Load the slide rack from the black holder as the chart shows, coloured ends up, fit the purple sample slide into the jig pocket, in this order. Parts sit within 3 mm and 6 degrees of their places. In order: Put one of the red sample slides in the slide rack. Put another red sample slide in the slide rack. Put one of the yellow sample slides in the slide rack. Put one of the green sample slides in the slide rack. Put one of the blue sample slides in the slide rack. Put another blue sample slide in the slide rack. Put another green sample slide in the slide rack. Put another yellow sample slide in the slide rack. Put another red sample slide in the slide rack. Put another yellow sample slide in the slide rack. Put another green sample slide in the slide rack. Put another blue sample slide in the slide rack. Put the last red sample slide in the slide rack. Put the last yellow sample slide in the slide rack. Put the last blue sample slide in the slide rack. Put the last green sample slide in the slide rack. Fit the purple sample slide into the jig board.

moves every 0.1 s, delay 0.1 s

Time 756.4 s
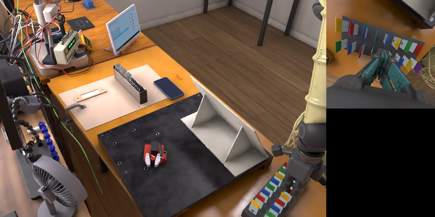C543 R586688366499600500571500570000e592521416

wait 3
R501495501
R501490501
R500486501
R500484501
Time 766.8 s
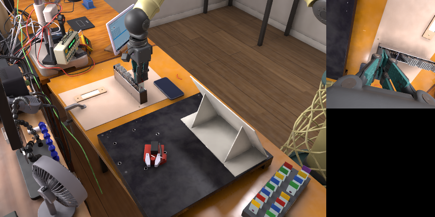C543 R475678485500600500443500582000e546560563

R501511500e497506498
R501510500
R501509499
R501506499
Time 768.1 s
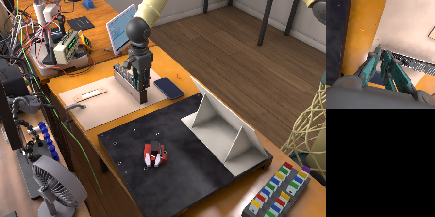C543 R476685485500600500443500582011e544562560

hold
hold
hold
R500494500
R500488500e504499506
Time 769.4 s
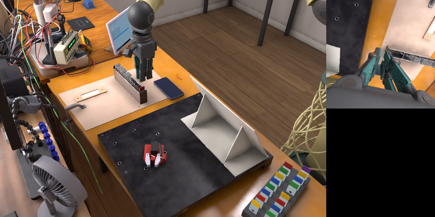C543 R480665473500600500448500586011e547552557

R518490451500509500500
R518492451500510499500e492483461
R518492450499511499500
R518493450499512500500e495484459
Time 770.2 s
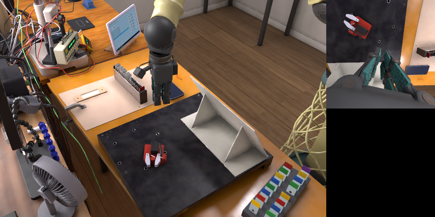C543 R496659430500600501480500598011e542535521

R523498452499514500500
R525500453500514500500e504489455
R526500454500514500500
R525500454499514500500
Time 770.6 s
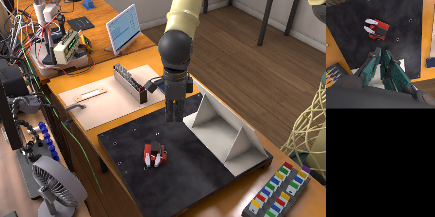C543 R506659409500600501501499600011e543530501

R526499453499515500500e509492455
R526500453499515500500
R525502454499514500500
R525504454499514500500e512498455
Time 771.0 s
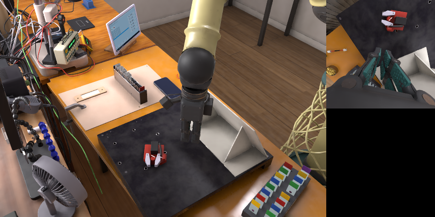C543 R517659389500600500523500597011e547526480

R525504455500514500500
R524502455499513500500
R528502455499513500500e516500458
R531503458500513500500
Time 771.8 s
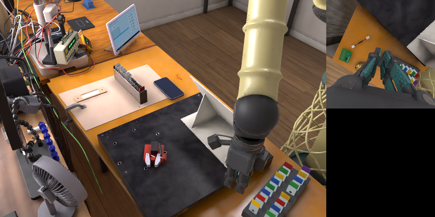C543 R544662353500600500558500581011e563524441

R548506499499508500500e527487485
R550507508500508499500
R547512512500507499500
R541518511500505500500
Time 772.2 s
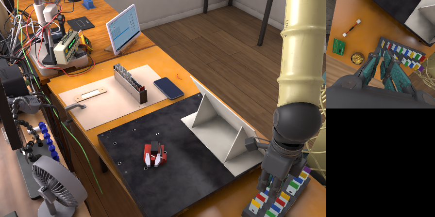C543 R564665353500600500568500573011e575519433

R531524508500503500500e515502482
R520528505
R509529503500501499500
R503527501
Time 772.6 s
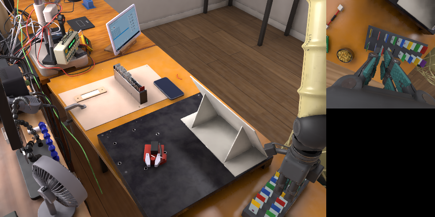C543 R576676356500600500571500570011e583519425

R501521500
R500515501
R500512501
R500510501
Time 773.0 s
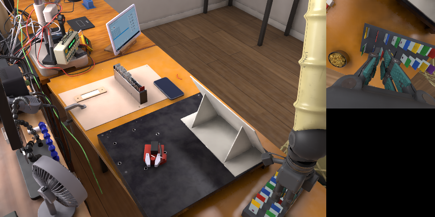C543 R577685357500600500571500570011e583524419

R500505500
Re497501501
hold
hold
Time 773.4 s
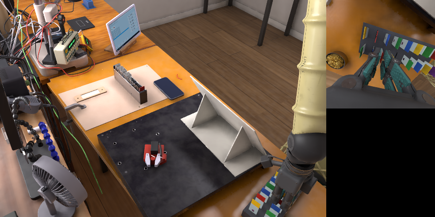C543 R577687357500600500571500570011e583526417

hold
hold
R501501501
R502501501
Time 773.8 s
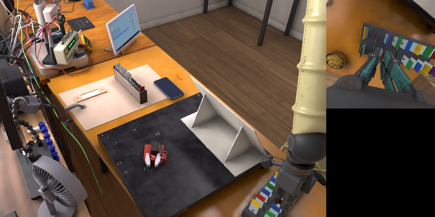C543 R577687357500600500571500570011e582526417

hold
R501500500
hold
hold
hold
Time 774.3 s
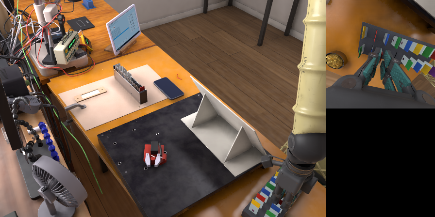C543 R577687357500600500571500570011e583526417

hold
R500500501
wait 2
R500500500
hold
R500500500500500500489
hold
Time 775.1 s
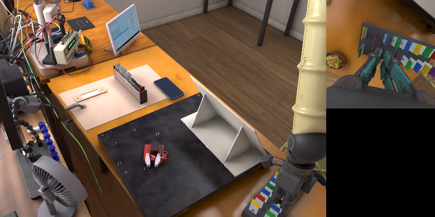C543 R577688357500600500571500570011e583526417

hold
hold
hold
hold
R501496500
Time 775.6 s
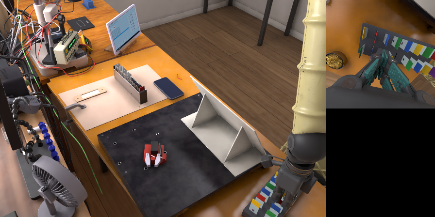C543 R577688357500600500571500570000e583526417

R501491501
R501486501
R500482501
R500480500
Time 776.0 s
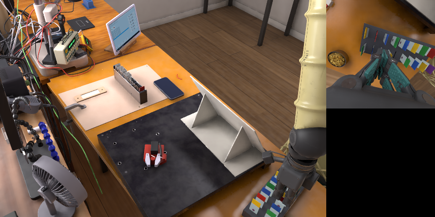C543 R577683357500600500571500570000e583523419

R500479500e499489515
R499473500
R498467499
R498464499500499500500
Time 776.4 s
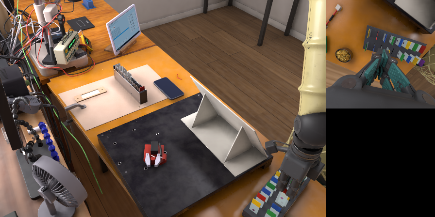C543 R577672358500600500571500570000e584518426

R496465499e498485524
R488469496500498500500
R479476493500497500500
R470485490500495499500
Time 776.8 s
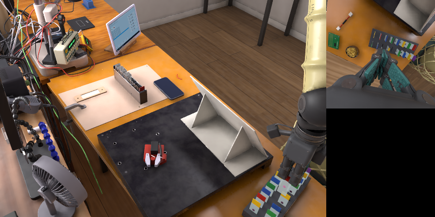C543 R573658356500600499570501572000e584511436

R462492488500494500500e474513508
R455496491500493500500
R452498496500492500500
R452499505500490501500e471515515
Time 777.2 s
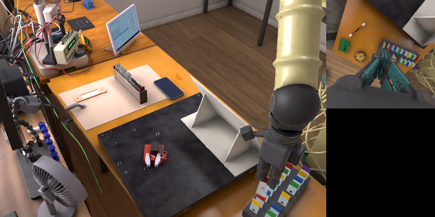C543 R556654352501600500562500578000e573516440

R454499514500489501500
R457499525500489501500
R461500533500488501500e476506534
R467499538500488500500
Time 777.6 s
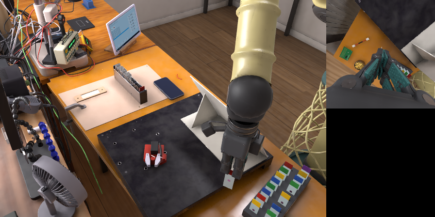C543 R536654360500600500549500587000e561521449

R471500541500487500500
R474500542500487500500e483503541
R476500543501487500500
R477499545501486500500e486505545
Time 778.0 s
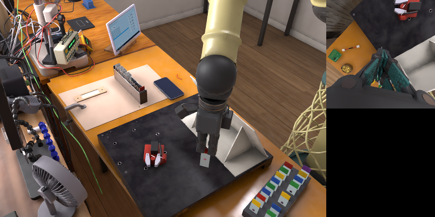C543 R523654378500600499531500595000e552523467

R476498545500486501500
R476498545500486501500e488507546
R477499543501485500500
R477500542501486500500
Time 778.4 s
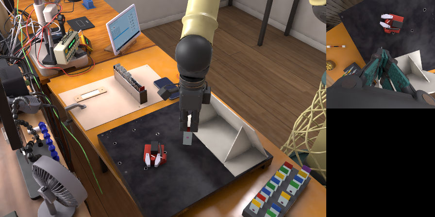C543 R513654398500600499509501600000e547525488

R477499542501486500500e493511543
R477498543501486500500
R477499545501486500500e495513545
R477499545500486500500
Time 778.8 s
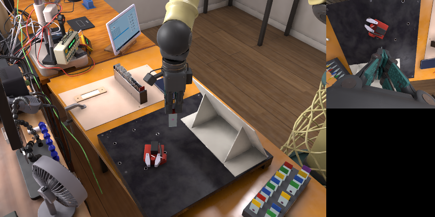C543 R503653417501600500488500599000e543530507

R478498545500487500500
R479499546501488501500e502514543
R480499546501488501500
R481500548501488500500
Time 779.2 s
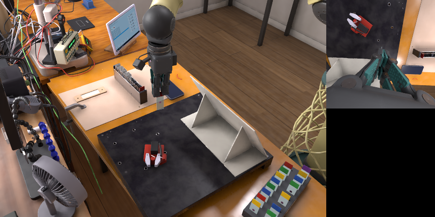C543 R493653437500600500468500595000e543536528

R481500548501489500500e506516542
R483500547501490500500
R484500548501491500500e509518540
R484500547501492501500
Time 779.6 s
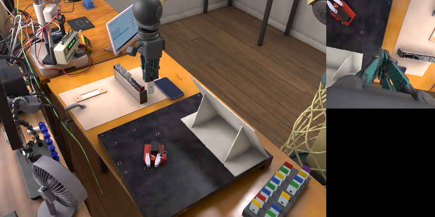C543 R485653458501600500453501588000e546544546

R484501546501493501500e510518535
R484503544501494500500
R484508541501495500500
R487513532e504517518
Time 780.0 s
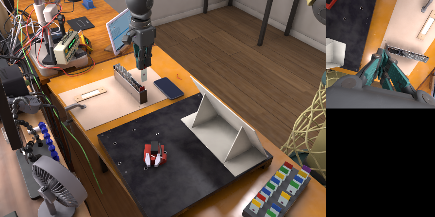C543 R478655478500600500444501583000e550552563

R491517522
R495518512
R497516505
R500513501
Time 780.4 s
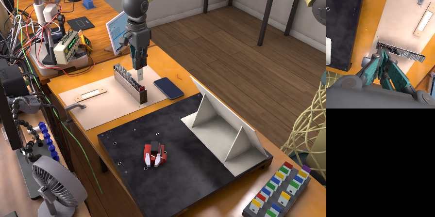C543 R475663487500600500443500582000e551558568

R501509499
R501508498
R500507499e497506501
R500504499
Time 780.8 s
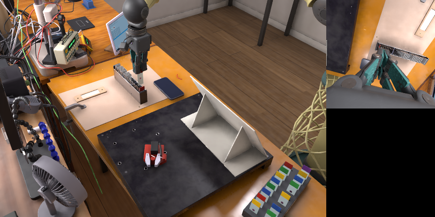C543 R475667487500600501443499582000e549559567

hold
hold
hold
hold
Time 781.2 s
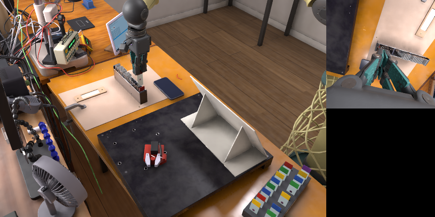C543 R474668487500600500443500582000e549561567

hold
R501499499
hold
hold
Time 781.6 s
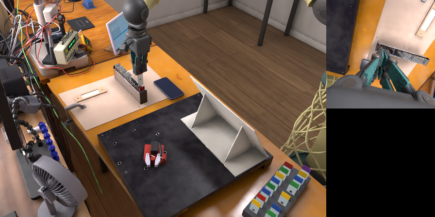C543 R475668487500600501443500582000e549561567

hold
hold
R500501499
R500503499
R500503500
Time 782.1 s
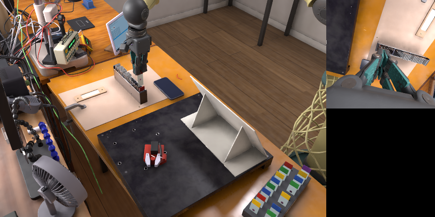C543 R475668486500600501443500582000e549560567

R500503500
R500504500
R501506500
R501506500
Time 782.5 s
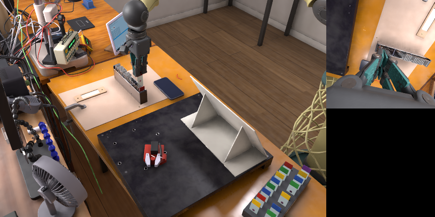C543 R474670487500600501443500582000e548561566

R501506499
R501505499
R501504499
R501503500
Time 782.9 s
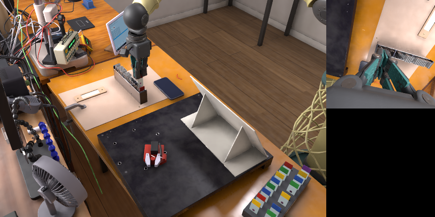C543 R474673487500600501443500582000e547561566

hold
hold
R500499499
hold
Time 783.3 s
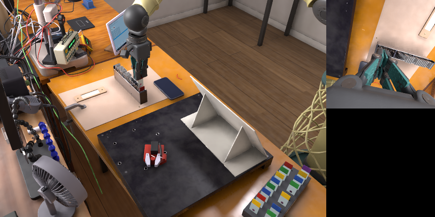C543 R475674487500600501443500582000e547562566

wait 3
R501500500
hold
R500499500
hold
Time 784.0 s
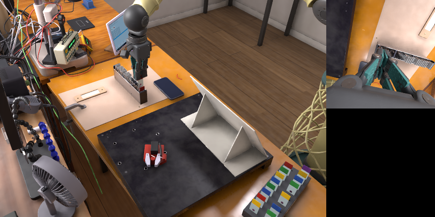C543 R474674487500600501443500582000e547562565

hold
R501503500
R501506500
R501510500e498507501
R501512500
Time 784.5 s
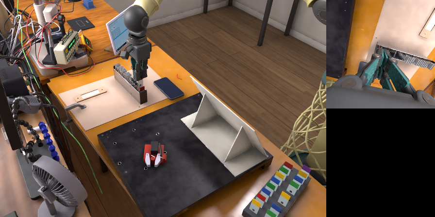C543 R474675487500600501443500582000e547562565

R501513500
R500511500
R501510500
R501509500
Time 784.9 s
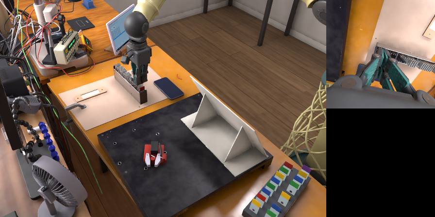C543 R474681487500600501443500582000e545564564

R500507499
R500505499
hold
hold
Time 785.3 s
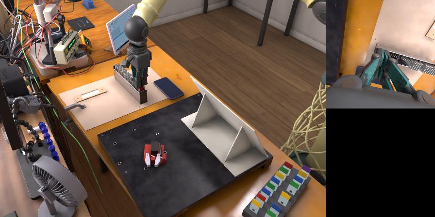C543 R474684487500600501443500582000e544565563

hold
R501499499500500500514
R500500499500500500505
hold
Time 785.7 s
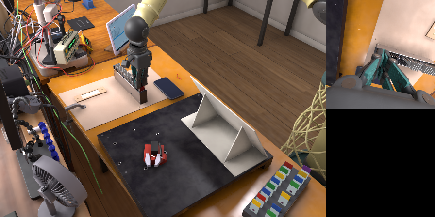C543 R474684487500600501443500582001e544565563

R501499500
hold
hold
hold
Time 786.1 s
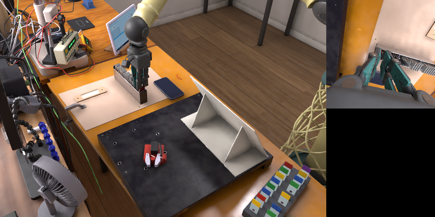C543 R474684487500600500443500582011e544565563

R500495500
R501490500
R501482500e505497507
R501477499
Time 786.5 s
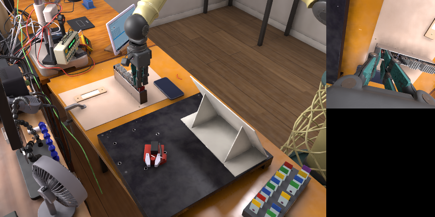C543 R474682487500600500443500582011e545564564

R502473494
R504473488500502500500e504488497
R508474477500503500500
R514477467500505500500
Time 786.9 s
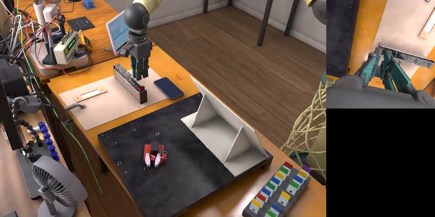C543 R475671484500600500444500583011e547561565

R517480458501506500500e495479474
R519485453500507500500
R519489452500508499500
R518491453499509500500e492481464
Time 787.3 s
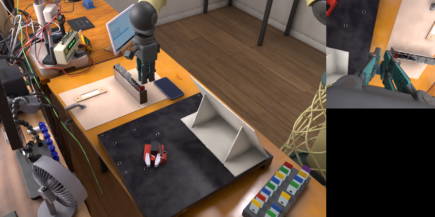C543 R483663465500600501453499588011e545551554

R518493454499510500500
R519494455499511500500e494483464
R521495454500512500500
R522497454500512500500e495485461
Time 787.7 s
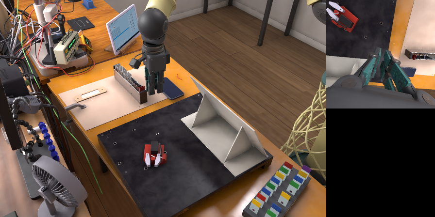C543 R491660445500600501467499594011e542543537

R521497453499512500500
R520497454499513500500
R521498453499513500500e500488457
R522498452499513500500
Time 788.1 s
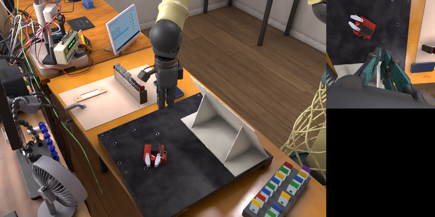C543 R499659425500600501486499599011e541535518

R522498454499514500500
R523498455499514500500e504490457
R523499454499514500500
R523501455499514499500
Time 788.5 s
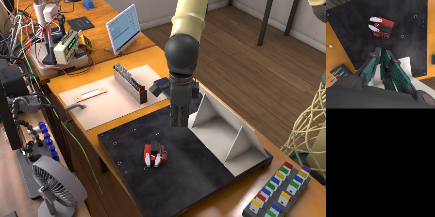C543 R509659405500600501506499600011e542530498

R524502455499513500500e509494456
R526502456500513500500
R526502456499513500500e511496456
R525501456499513500500
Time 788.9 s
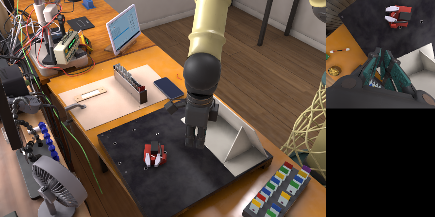C543 R520660385500600501527499596011e546527477

R525501457499513500500e514498459
R527501457500513500500
R531502460500512500500e518498461
R536503464499512500500
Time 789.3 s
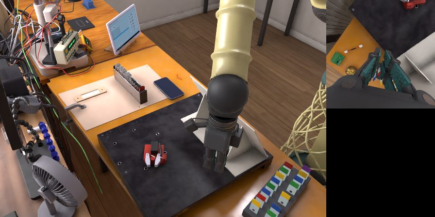C543 R531660366500600501545499589011e553526458

R542504471499511500500
R545504479499510500500e525491471
R548504490499510500500
R549504501500509500500e527485485
